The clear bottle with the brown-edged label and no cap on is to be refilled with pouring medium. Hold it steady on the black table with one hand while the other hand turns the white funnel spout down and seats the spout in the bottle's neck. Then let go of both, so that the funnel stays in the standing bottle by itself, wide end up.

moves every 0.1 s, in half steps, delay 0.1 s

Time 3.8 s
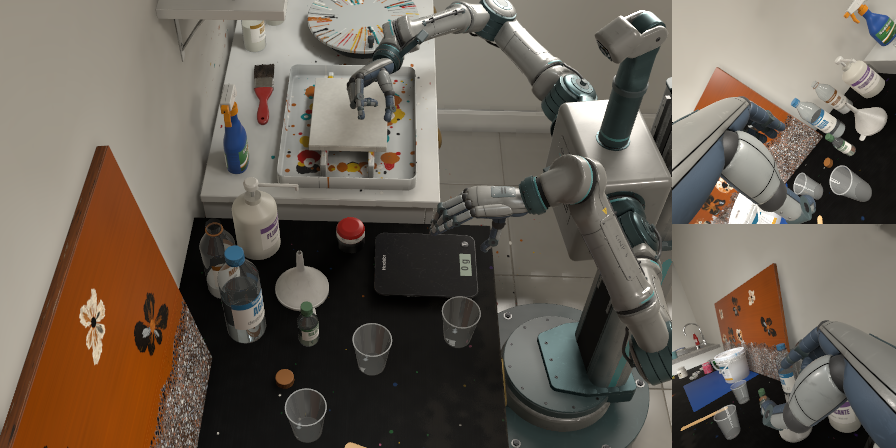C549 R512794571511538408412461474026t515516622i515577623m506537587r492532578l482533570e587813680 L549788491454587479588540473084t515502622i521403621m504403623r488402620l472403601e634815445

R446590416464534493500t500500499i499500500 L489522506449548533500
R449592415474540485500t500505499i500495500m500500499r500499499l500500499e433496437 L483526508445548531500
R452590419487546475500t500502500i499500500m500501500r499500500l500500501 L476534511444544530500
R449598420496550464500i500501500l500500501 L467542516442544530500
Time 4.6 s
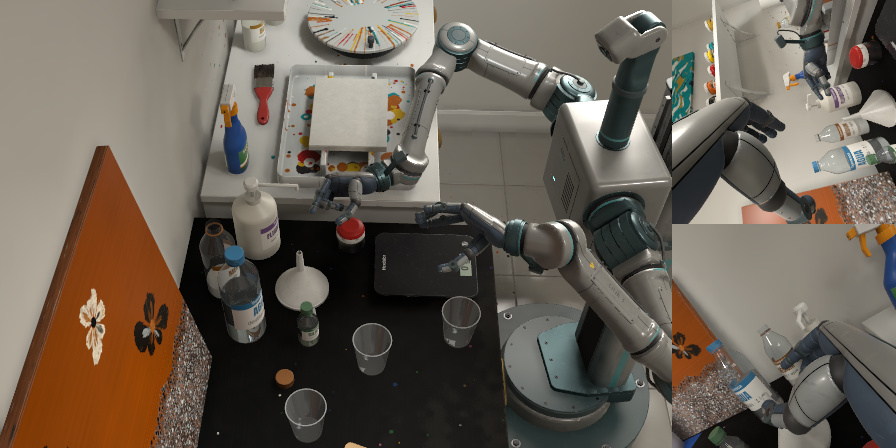C549 R488833539457521412410490542024t515518622i515577623m506537587r491532578l481532571e561810648 L537802496409534477529512405085t515502622i521403621m504402623r488402620l472403601e649832446

R476548470508518482500 L470540515483510508500
R487528484 L481526509
R497512492
R499504497 L499502502
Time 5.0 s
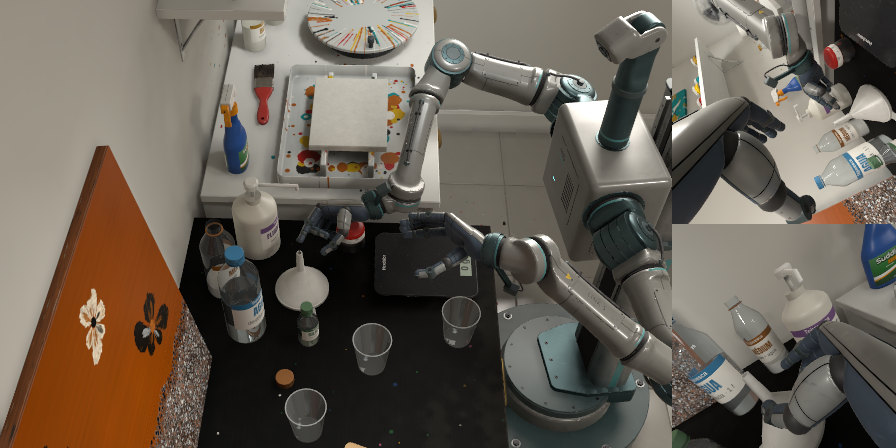C549 R482845532448533421416500555024t515518622i515577623m506536587r491532578l482532570e557809634 L530811499405524480520500402085t515502622i521403621m504402623r488402620l472403601e647831445

L500500500
hold
R500500500
R496502494
R492506488t500505500i500494500
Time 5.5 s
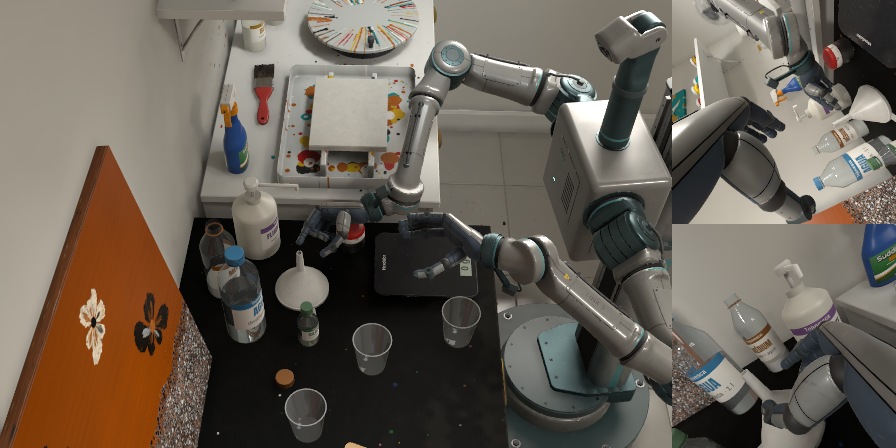C549 R482845531448533421416500555024t515518622i515577623m506536587r491532578l482532570e557809633 L530811499405524480520500402085t515502622i521403621m504402623r488402620l472403601e647831445

R487514479
R482520471t500505500
R478522469t500502499i500496499m500500499r500500499
R479518472t500506499i500490499m500499497r501499497l501500498
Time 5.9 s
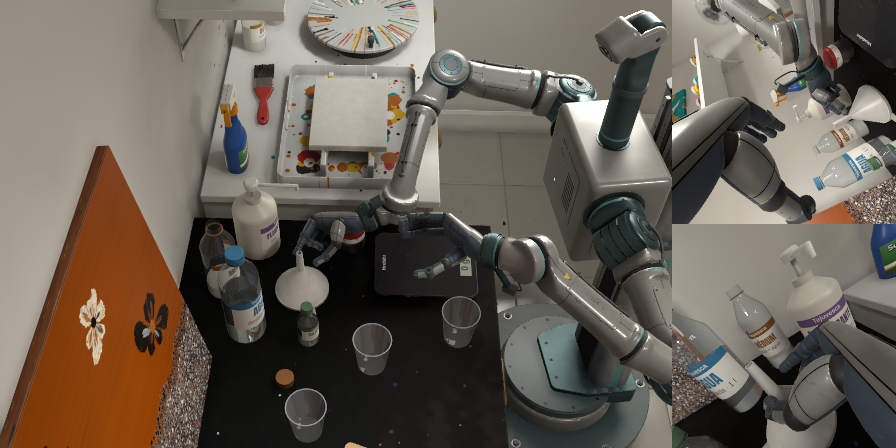C549 R478849526448533421416500555016t515523622i515571623m506536587r491532578l482532570e556812628 L530811499405525480520500402085t515502622i521403621m504402623r488402620l472403601e647831445

R485514479t500504500i500497500m500501500r501500500l501500500
R490508487m500501501
R496504494i500501500r500500501
Rt500506499i501494499m500499498r499499498l500500499
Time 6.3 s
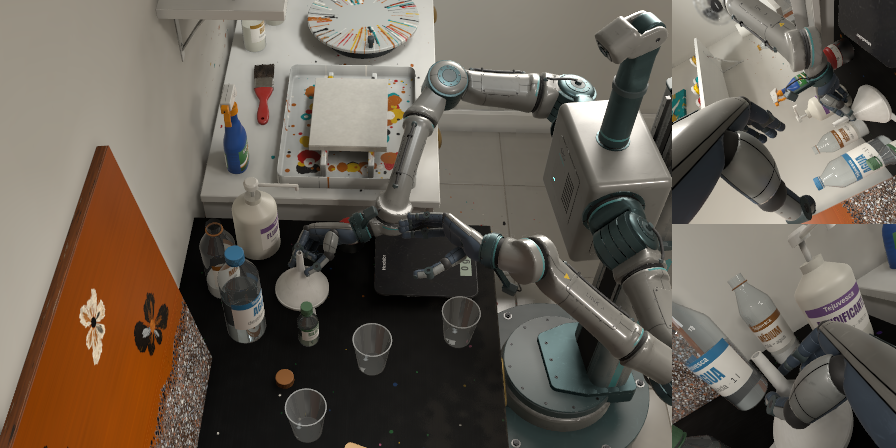C549 R475851522448533421416500555010t515527622i515567623m506537587r492531578l482532570e555815622 L530811499405525480520500402085t515502622i521403621m504402623r488402620l472403601e647831445

R500500500t500501500i500501500m500499500r499500500l500500501
Rm500500501
Rt500503500i500501500
Rt500504500
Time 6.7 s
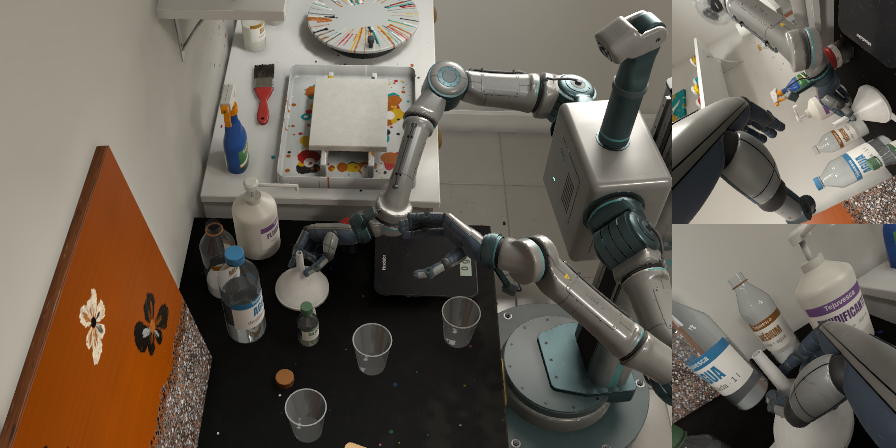C549 R476851522448533421416500555008t515529622i516566623m506536587r491531578l482532571e555815622 L530811499405525480520500402085t515502622i521403621m504402623r488402620l472403601e647831445

Rt500504500
Rt500504500
Ri499501500
Rt499504500
Ri499505500
Rt500499500
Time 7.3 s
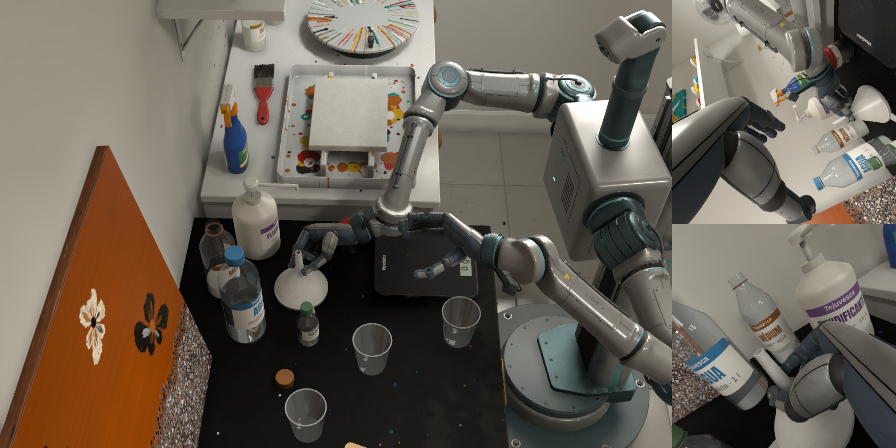C549 R476851522448533421416500555002t515535622i515566622m506536587r491531579l482532571e555815622 L530811499405525480520500402085t515502622i521403621m504402623r488402620l472403601e647831445

Rt501503499i501498500m500499499r500500498l501500499
Rt501507497i501492499m500498496r500499496l501500497
Rt501510496i501489498m500498496l502499496
Rm500498496r500499496l502499496
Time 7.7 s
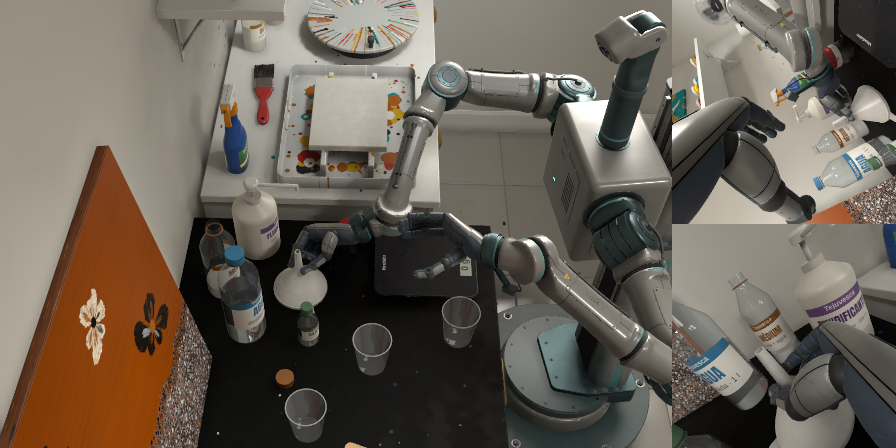C549 R476851522448533421416500555000t515537621i516566622m506536586r491531577l482532569e555815622 L530811499405525480520500402085t515502622i521403621m504402623r488402620l472403601e647831445

R500498500m500498496r500499496l502500496
R505490504m500498496r500499496l502500496 L497502503
R511476509m500499496r500499496l501499496 L491506505
R522452520m500499496r500499496l501499496 L482514507
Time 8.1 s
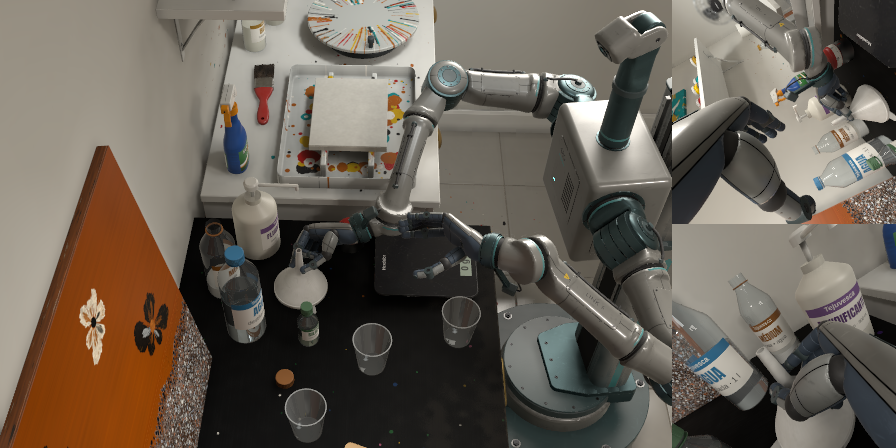C549 R476850522448533421416500555000t515538621i515565622m506533581r491530573l483531564e555814622 L530811499405525481520500402085t515502622i521403621m504402623r488402620l472403601e647831445

R532428531m500499496r500499496l500500497 L472520510
R541410541m500499496r500499496l500500498e521448559 L461526514
R545406547m500499496r500499496l500500498e526450566 L454530515
R545408552m500499496r500500496l500501498 L448536515
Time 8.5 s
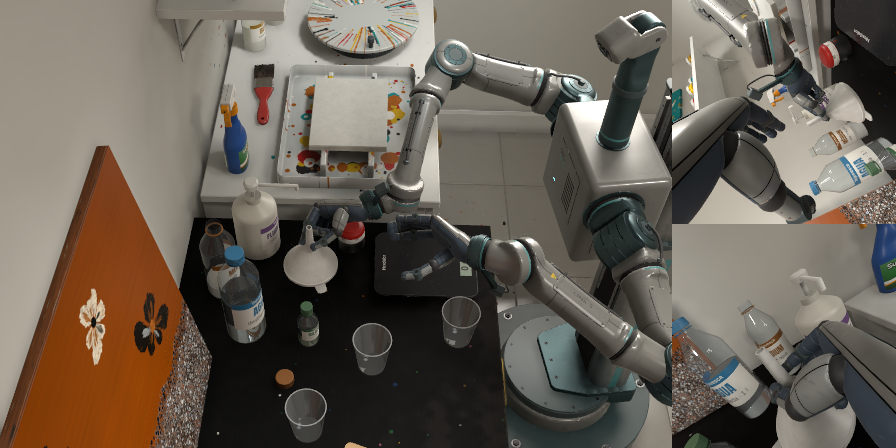C549 R482836529448533421416500555000t515538621i515565622m507532576r492529569l483530559e558805632 L524815502405525481520500402085t515502622i521403621m504402623r488402620l472403601e642828444

R544408556 L440540514
R540410558m500500497r500500497 L426544516
R536414559 L411550521
R523430549 L405550525
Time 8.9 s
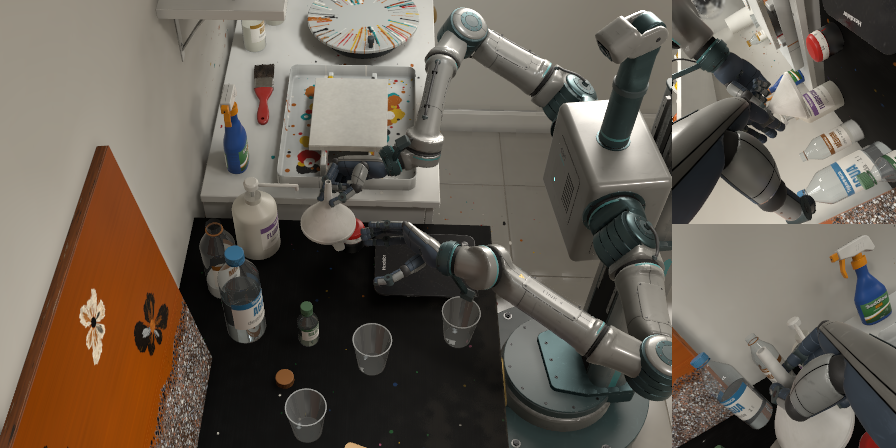C549 R492816541448533421417500555000t515538621i515565622m507532572r492529566l483531557e566795646 L510824505405525481520500402085t515502622i521403621m504402623r488402620l472403601e631821444

R511442535m500501498r500501498 L399550529e401486523
R499458517 L396548530
R491466505 L395546532
R485472494 L396538534
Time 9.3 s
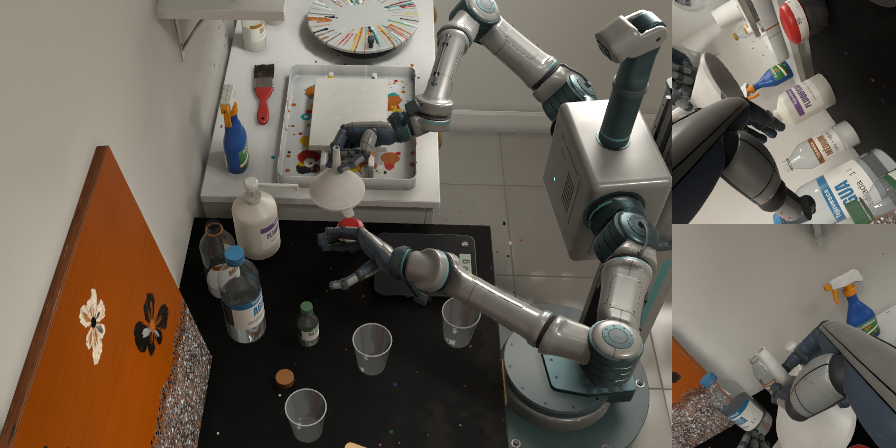C549 R495803549448533421416500555000t515538621i515565622m507533570r492529564l483531556e572790653 L489835511405525481520500402085t515502622i521403621m504402623r488402620l472403601e610817449

R480478485e490500483 L402534537
R480484481 L414530533
R482488481 L427524528
R487492484 L453512519
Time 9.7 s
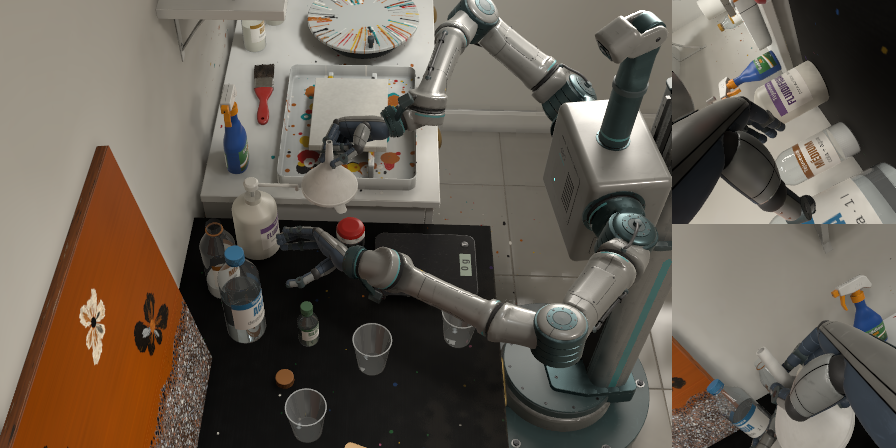C549 R491798546448533421416500555000t515538621i515565622m507533570r492529564l483531556e571790650 L468844519405525481520500402085t515502622i521403621m504402623r488402620l472403601e591820460

R493494491 L474506511
L488500503
L496498500
R500500500 L500498500499500502500
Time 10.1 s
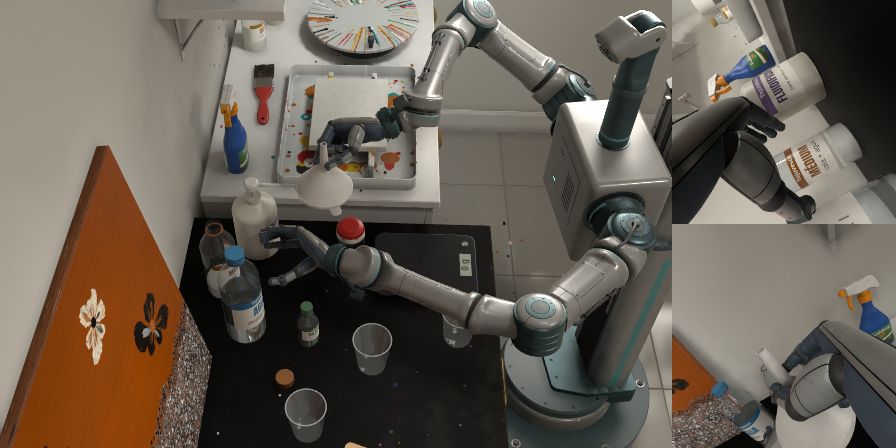C549 R489797544448533421416500555000t515538621i515565622m507533570r492529564l483531556e569789647 L460846522405525481520500402085t515502622i521403621m504402623r488402620l472403601e585821466

hold
hold
L496498498
L492496499
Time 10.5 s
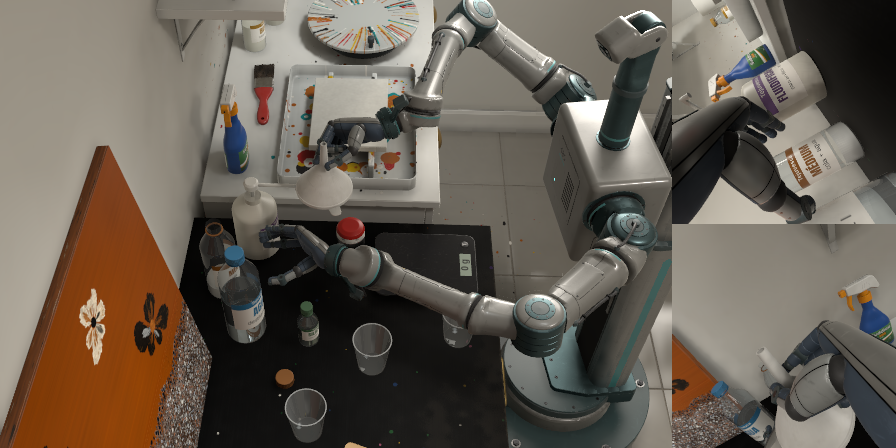C549 R489797544448533421416500555000t515538621i515565622m507533570r492529564l483531556e569789647 L460845522405524481520500402085t515502622i521403621m504402623r488402620l472403601e585821466

L473496502501500503500
L451500503
L438508504500498500500
L434510507
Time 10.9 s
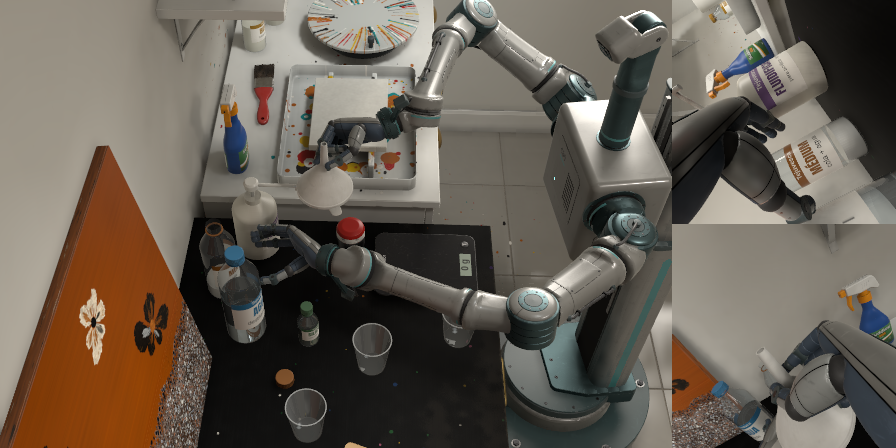C549 R489797544448533421416500555000t515538621i515565622m507533570r492529564l483531556e569789647 L454845522405523481520500402085t515502622i521403621m504402623r488402620l472403601e581819470

L434512507499500502500
L437514506
L446518505499498502500
L458518506r500503500l500502501
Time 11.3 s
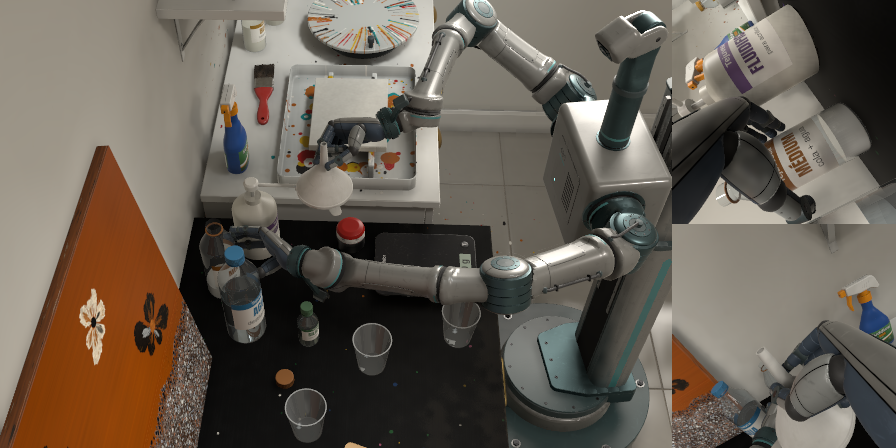C549 R489797544448533421416500555000t515538621i515565622m507533570r492529564l483531556e569789647 L440848523405522480520500402085t515502622i521403621m504402623r488402620l472403601e571816487

L474516504t500495500i500503500m500502500
L488508503t500498500i500502501m500503500
L496506500t500496500m500501500
Lt500501500m500501500
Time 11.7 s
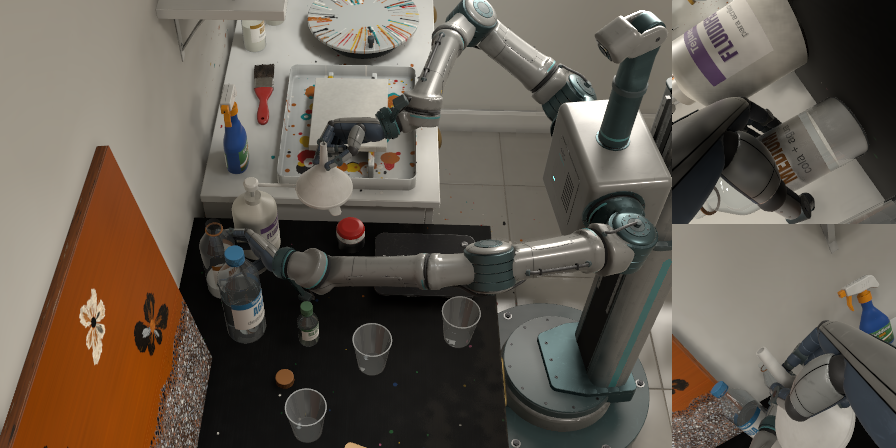C549 R489797544448533421416500555000t515538621i515565622m507533570r492529564l483531556e569789647 L434851524405522479521500402080t515500622i521405621m504404623r488405620l472405602e566819497

Lt500501500m500501500
Lt500495500i500505501m500506500r500505500l500504502
Lt500489500i500512501m500512500r500511500l500510504
L500500500t500489500m500512500r500511500l500510503
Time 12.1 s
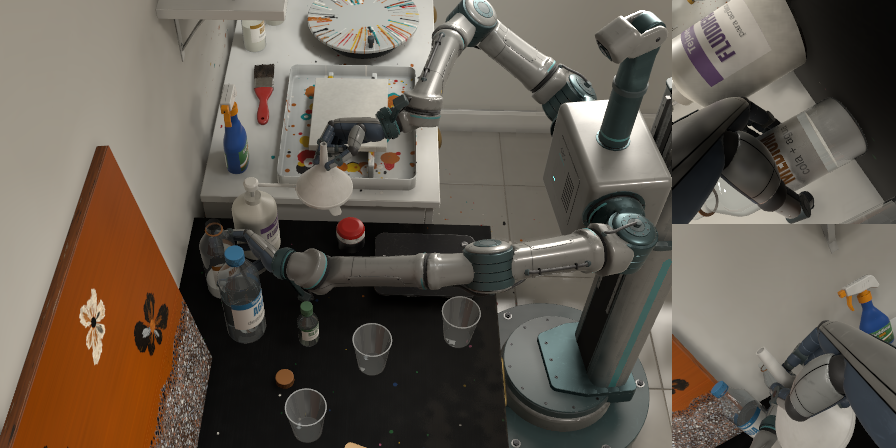C549 R489797544448533421416500555000t515538621i515565622m507533570r492529564l483531556e569789647 L433851524405522479521500402074t515497622i521408622m504408623r488408620l472408603e566819498

Li500505500m500506500r500509500l500505502
L500502500t500498500m500497500r500503500l501498499
Lt500492500i500504501m500497500r500500499l501496499
Lt500488500i500506501m500500499l500498499
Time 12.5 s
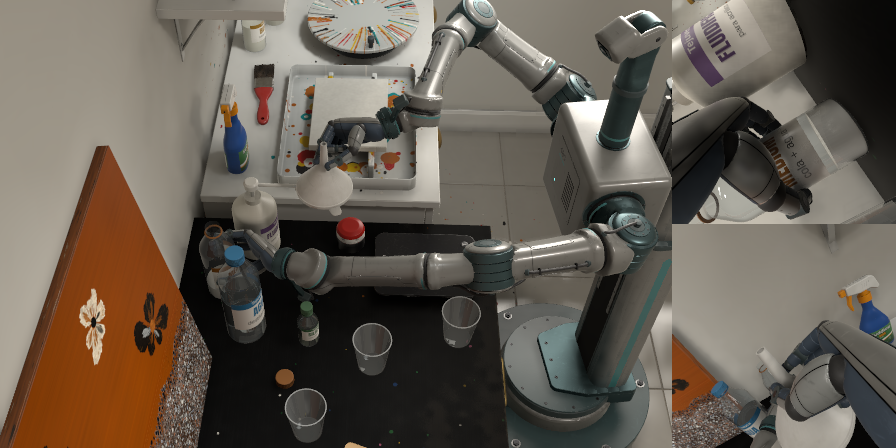C549 R489797544448533421416500555000t515538621i515565622m507533570r492529564l483531556e569789647 L433851524405522479521500402066t515495622i521414622m504413623r488416620l472412605e566819498

Lm500502500r500501500
Lt501486499i500511500m500505500l500499500
Lr500503500l500496499
Lr500502500
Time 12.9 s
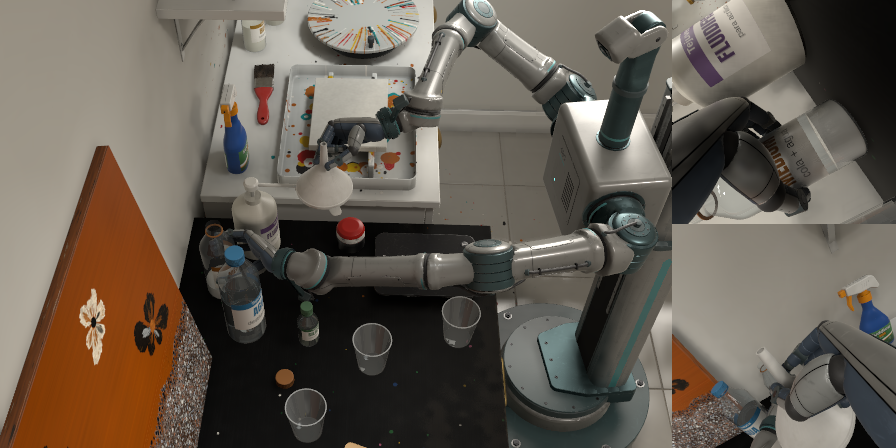C549 R489797544448533421416500555000t515538621i515565622m507533570r492529564l483531556e569789647 L433851524405522479521500402063t514493622i521414623m504415623r488415619l472410604e566819498

L500498500r500502500l500499500
L501492498
L503484497499502502500
L513468495499504502500
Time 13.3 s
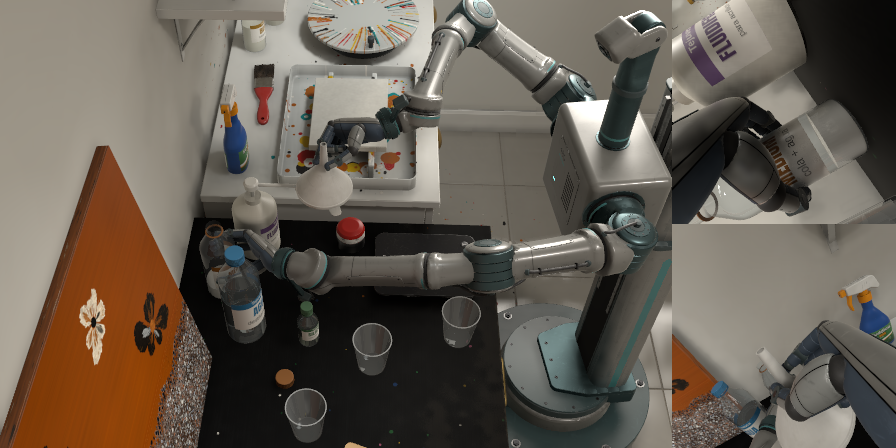C549 R489797544448533421416500555000t515538621i515565622m507533570r492529564l483531556e569789647 L434850524405522479521500402062t516493622i521415623m504416623r488416619l472408603e566819498

L525462491500506500500
L539478490500510500500
L547504496500512500500e527496436
L539524501502510501500e523516447
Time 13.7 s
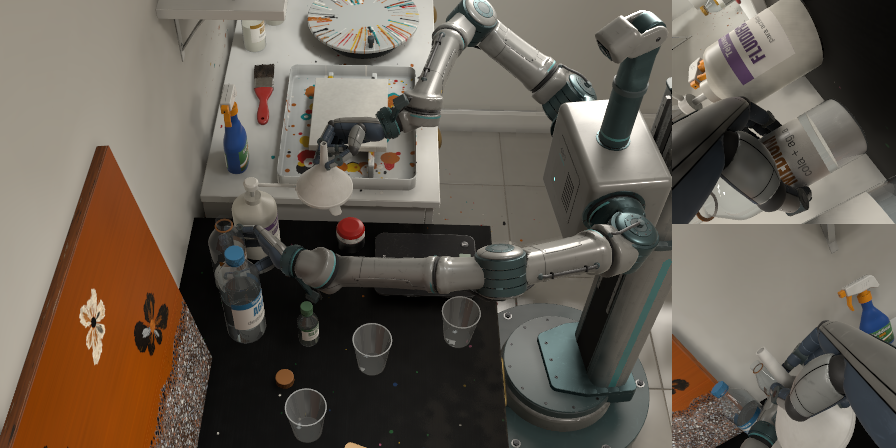C549 R489797544448533421416500555000t515538621i515565622m507533570r492529564l483531556e569789647 L440845523403521485515499401062t516492622i521415623m504416623r488416619l472408603e570813490

R498500499502500501500 L525532502502508501500e513516471
R500498500507498503500 L512526503500506500500e505512489
R500498500518494508500 L505516504500504500500e501508498
R496496498538486518500 Le499502502
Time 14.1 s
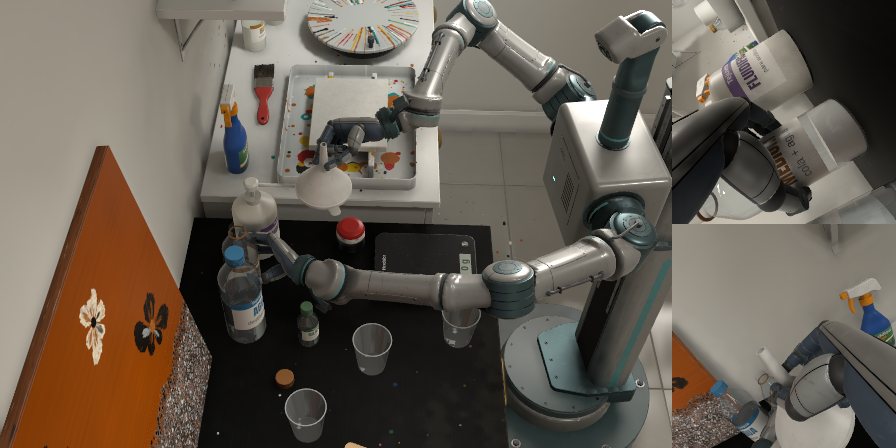C549 R489797544449536422416496554000t515538621i515565622m507533570r492529564l483531556e570789647 L445851523403521490510500401062t516492622i521415623m504416623r488416619l472408603e573816482

R493494497555480528500t501506498i501492499
R489492495567478533500
R491494492573476538500
R490496487574472540500t501508498i502490498
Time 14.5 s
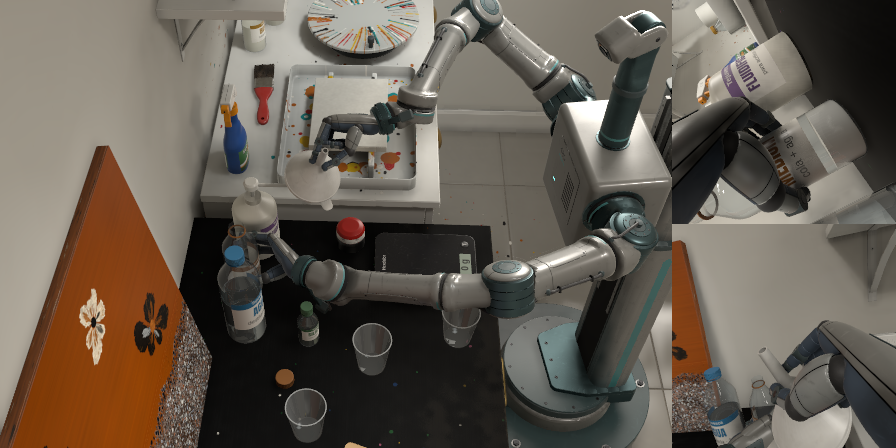C549 R487797544450557435414459530000t515538621i515565623m507533570r492529564l483531556e572785646 L445851524403521491510500400062t514492622i521415623m504416623r488415619l472408603e573816482

R487496486574470540500
R484498480573470542500t501510497i501491498e504484480
R482500475568470544500e499488476
R477506468565468547500e497490466
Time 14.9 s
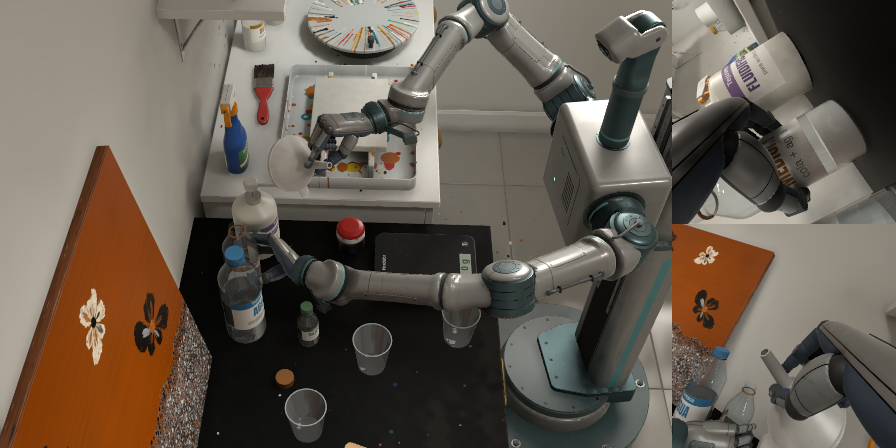C549 R484796541442570458431431480000t515537622i516564622m507533570r492529564l483531556e574780642 L445851523403521491510500400062t514492622i521415623m504416623r488415619l472408603e573816482

R469508461565468552500e490496457
R457514449563474557500e473516447 Lt503487499r500502500
R444522443558482562500e458536441
R436526447555494565500e453550437
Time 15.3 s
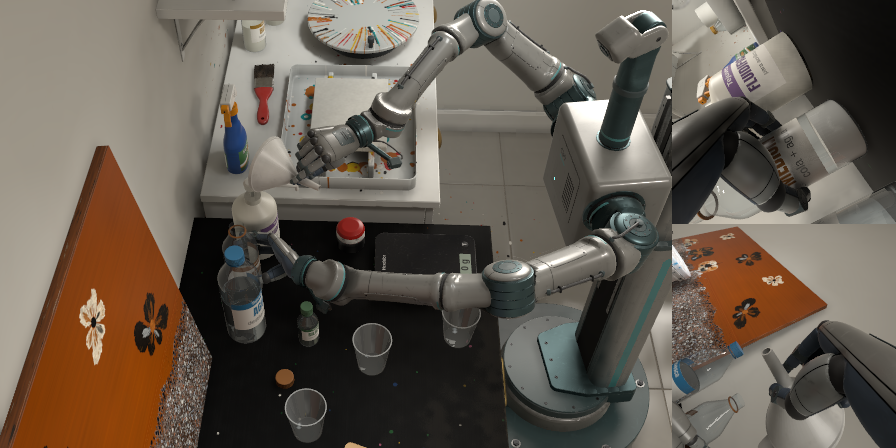C549 R475798532422558476469432434000t515538621i515564622m507533570r492529564l483531556e572780632 L445851523403521491510500400062t515492622i521415623m504416623r487415619l472408603e573816482

R434522455552504568500
R436520466552510568500
R438520476554516568500
R443518487553520564500
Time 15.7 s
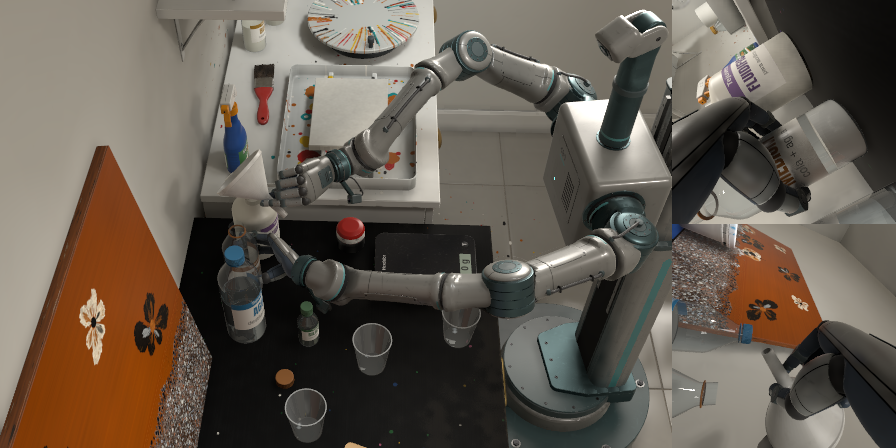C549 R461801523402519496496457410000t515538621i515564622m507533570r492529564l483531556e563790617 L445851523403521491510500400062t515492622i521415623m504416623r487415619l472408603e573816482

R447516493555520560500
R451510497548518551500e493550440
R459510500539516541500
R469508502522512525500
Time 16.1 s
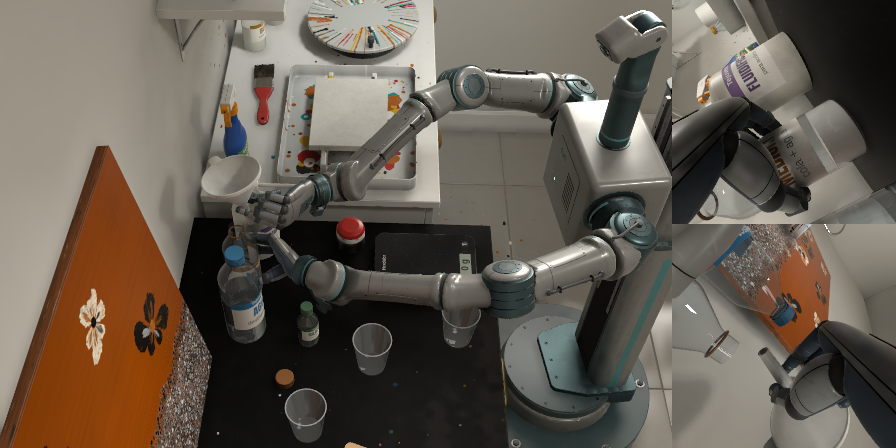C549 R450803522403476508494492401000t515538621i515564622m507533570r492529564l483531556e561799602 L445851523403521491510500400062t515492622i521415623m504416623r487415619l472408603e573816482

R480502502511506511500
R488500502505502504500
hold
hold
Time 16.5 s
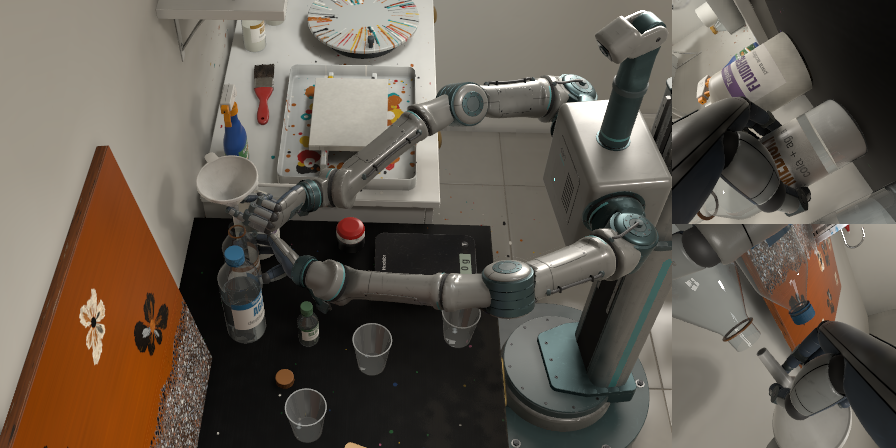C549 R446803522406466509490500401000t515538621i515564622m507533570r492529564l483531556e561806596 L445851523403521491510500400062t515492622i521415623m504416623r487415619l472408603e573816482

hold
R497504501
R496508500
R496518500
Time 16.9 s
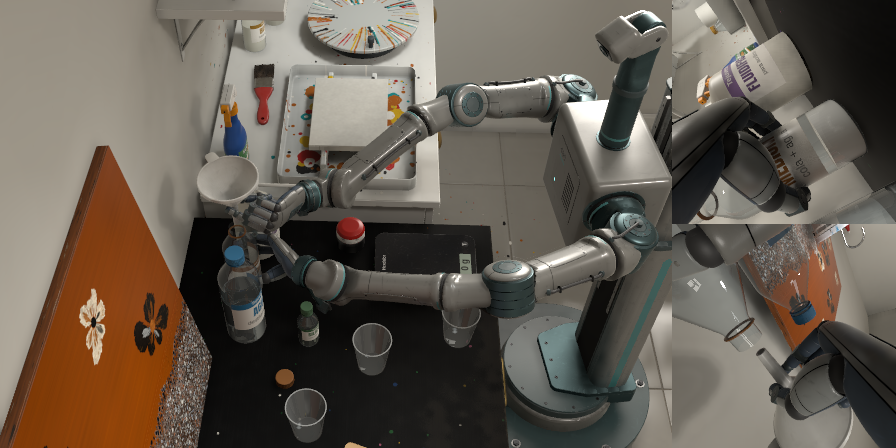C549 R446803522406466509490500401000t515538621i515564622m507533570r492529564l483531556e561806596 L445851523403521491510500400062t515492622i521415623m504416623r487415619l472408603e573816482

R496526500
R496532500
R496534500
R498534499
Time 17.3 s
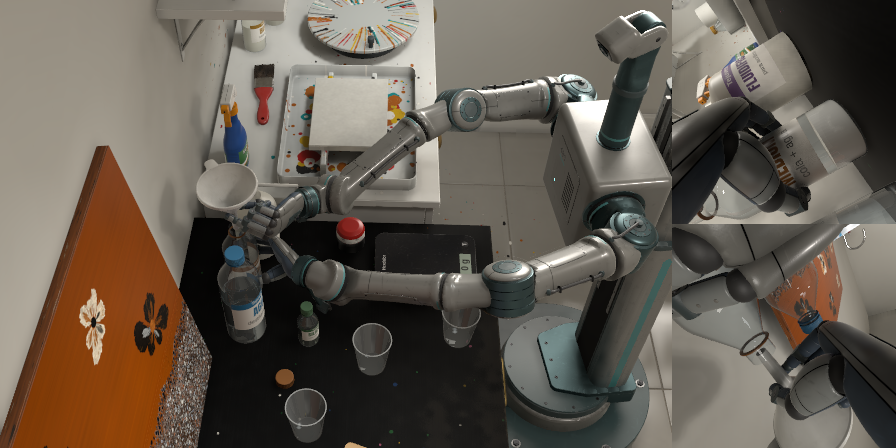C549 R445809523406467509490500400000t515538621i515564622m507533570r492529564l483531556e560809596 L445851523403521491510500400062t515492622i521415623m504416623r487415619l472408603e573816482

R501530498
R500522500
R500514500
hold
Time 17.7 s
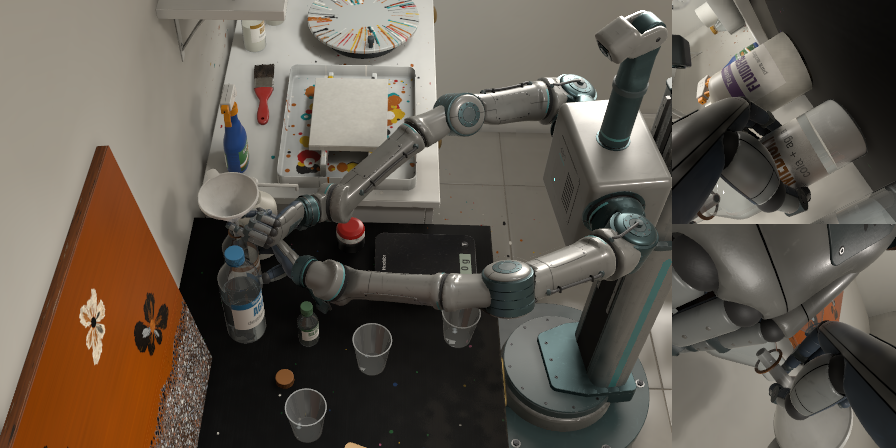C549 R445814523406467509490500400000t515538621i515564622m507533570r492529564l483531556e560812595 L445851523403521491510500400062t515492622i521415623m504416623r487415619l472408603e573816482

Lt504487499i499509500
R498500499
hold
hold
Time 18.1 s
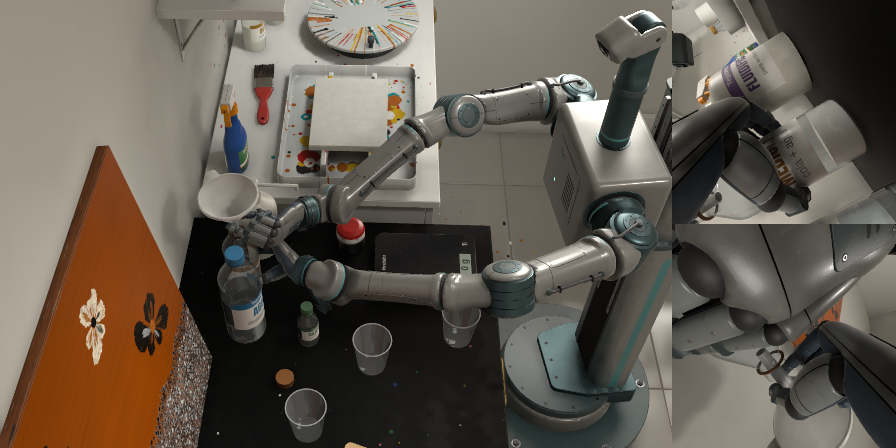C549 R445815522406467509490500400000t515538621i515564622m507533570r492529564l483531556e560812595 L445851523403521491510500400062t515492622i521415623m504416623r487415619l472408603e573816482

Rt501508498i501493499
Rt500503499i500498500r500500499
Rt500499500i500501500r500501500
Rt500496500i500502500r499500500
Rt500495500i500505500r500500499
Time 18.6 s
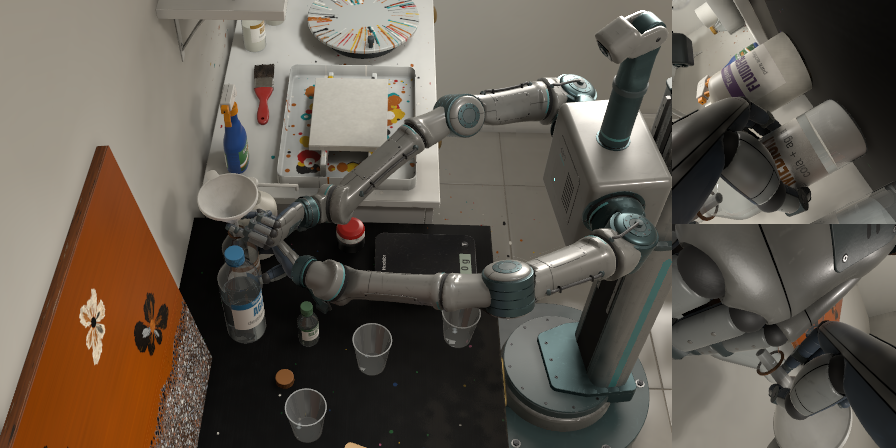C549 R445815522406467509490500400000t515537622i515565623m507533570r492529565l483531556e560813595 L445851523403521491510500400062t515492622i521415623m504416623r487415619l472408603e573816482

Rt500479499i500517500m500500506r500500505l500499505
Rt500482500m500501505r500501507l500499507
Rm500502508l500500506
Ri500502500m500501505l500501504
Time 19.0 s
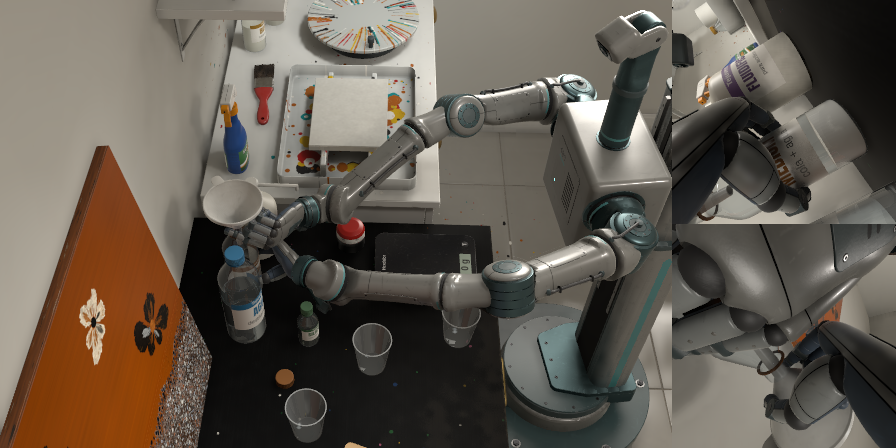C549 R445815522406467509490500400024t515518622i515581623m507533575r492530571l483530562e560813595 L445851523403521491510500400062t515492622i521415623m504416623r487415619l472408603e573816482

Ri500498500m499503511r499501507l500502508
hold
Ri500498500m500502506
Rt500504500r500501500
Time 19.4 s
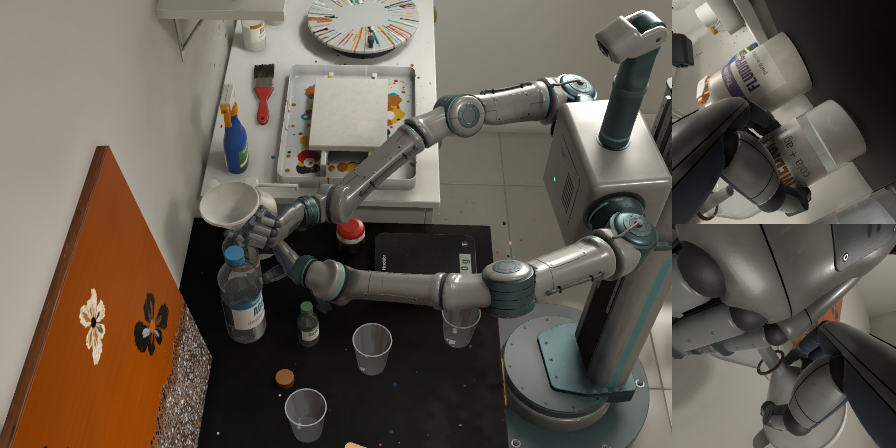C549 R445815522406467509490500400027t515516622i515581623m506536585r491531577l482532569e560813595 L445851523403521491510500400062t515492622i521415623m504416623r487415619l472408603e573816482

Rt500509499i500494500m500499498r500499497l500500499
Rt499500500i500499500m500500501r500500499l500500501
Rt500502499i500495500m500500499r500499498l501500500
Rt500506499i500492500m500498496r501499496l501499497
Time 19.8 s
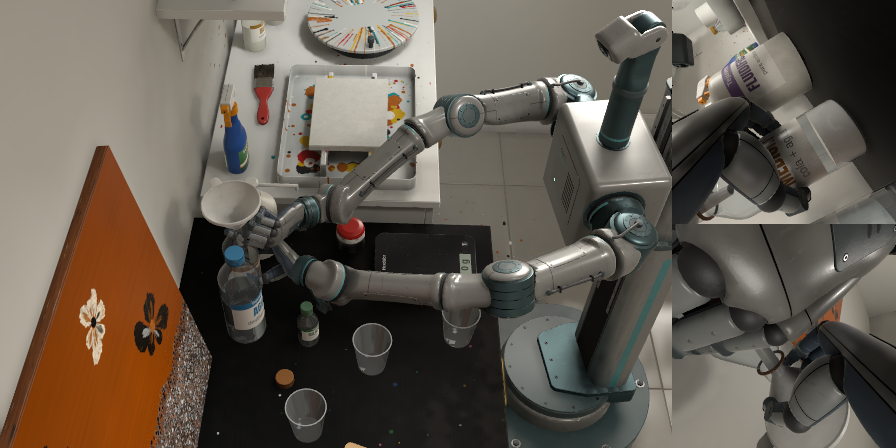C549 R445815522406467509490500400021t515521622i516578623m506536585r491531578l482532569e560813595 L445851523403521491510500400062t515492622i521415623m504416623r487415619l472408603e573816482

Rt501509498i501490499l502499496
R502500501t500505499i500494499m500499498r500499498l501500498 Lt502490499i500506500
R509500499t500498500i500502500m500501502r499500501l500501502 Lt501497500i500502500m500501500r500501500
R520498498t499494501i499508501r499501503 Lt500501500i500499500m500499500r500499500l500499500
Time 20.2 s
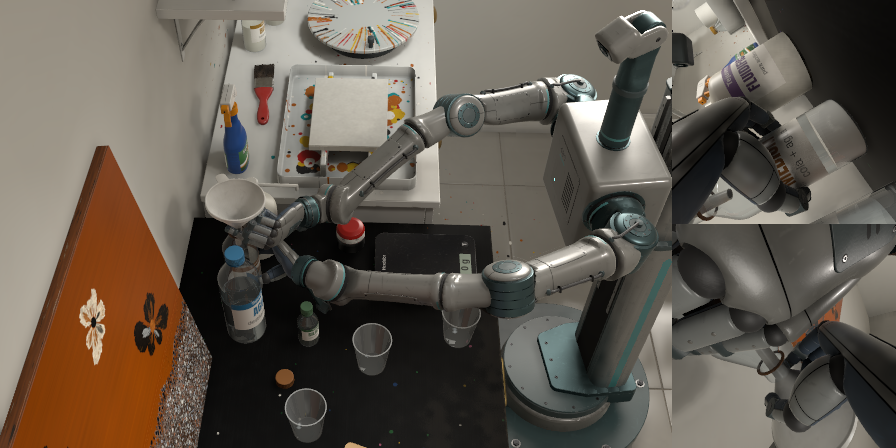C549 R445815522406467509490500400012t516525620i516570623m506534582r492530575l483531566e560812595 L445851523403521491510500400062t515492622i521415623m504416623r487415619l472408603e573816482

R542496494t500492501i500509500m500501503e501458529 Lt500503500i500497500m500497500r500496500l500497499
R559492495t500492501i500508500 L500502500t500505500i500496500m500495500r500495500l500496498
R570488495t500489500i500510499l500500502 Lt501516499i500485496m500483499r500486500l500492496
R578486496t500493500i500507499m500501501 Lt500511500i500488498m500486500r500489500
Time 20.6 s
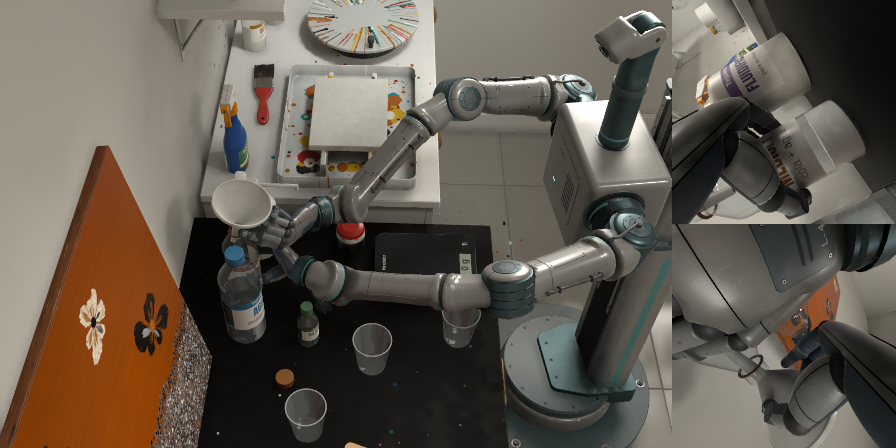C549 R453814522406467509490500401025t515517622i516580623m506535585r491531578l482532568e560803601 L445852523403521491510500400069t515496622i521411623m504412623r487412619l472406602e573816482

R580482497t500495500 Ll500497499
R574480499l500501502e524446521 Lm500498500r500496500
R564480499 L507498499t500499500i500501500
R550482500 L519496502
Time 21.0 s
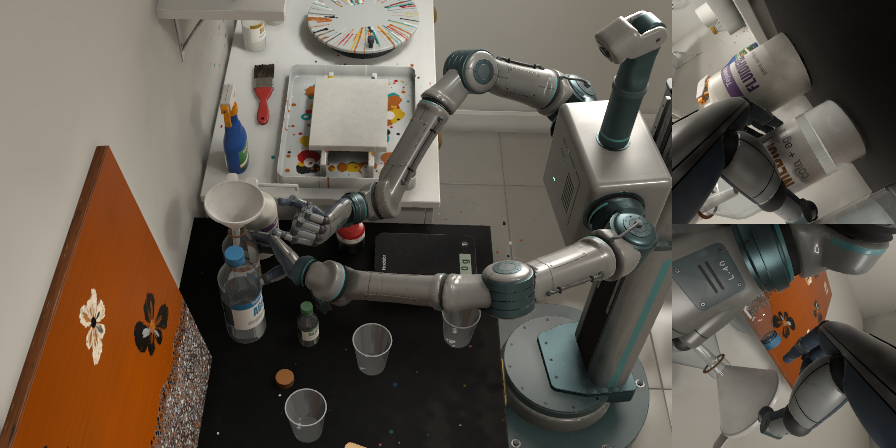C549 R470811521406467510490500401037t515510622i516587622m506536586r491531578l482532569e565789606 L445851523403521491510500400093t515507622i521399620m504399623r487400619l472401600e573816482

R533486499i499499500 L539492501
R518492499 L556488502
R507498499 L567486500
R503500499 L574486499
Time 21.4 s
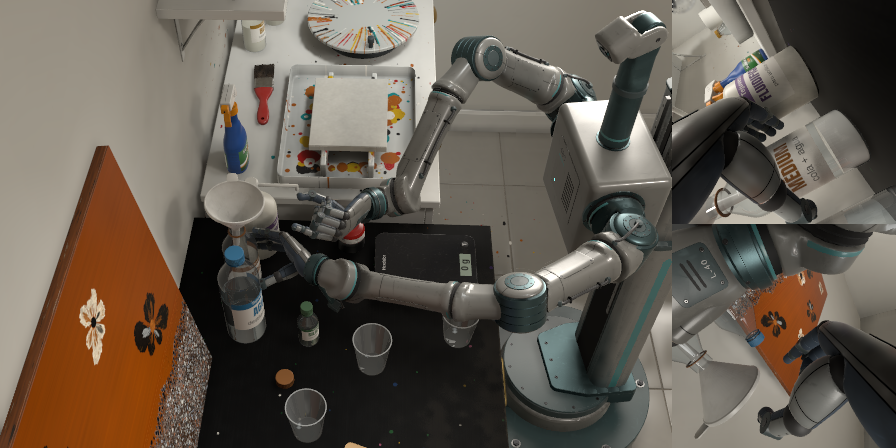C549 R478808522406467510490500401037t515509622i515586622m506536586r491531579l482532570e569784607 L453850524403521490510500400091t515506622i521400620m504399623r487398620l472401600e579817473

L574484495
L570484493
L561488494
L550492495e538496473
